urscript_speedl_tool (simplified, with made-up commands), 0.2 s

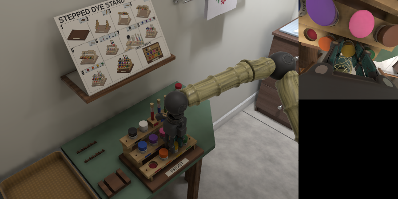R 65 876 775, -2 100 3, 76 0 65, 35. Base. Camera 976, -3 63 77, 100 4 0

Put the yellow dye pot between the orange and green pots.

speedl(in_tool([0.006, -0.001, 0.018, 0.00, -0.10, 0.00]), a=5)
rq_move(185)
set_base([0.000, 0.000, 0.00])
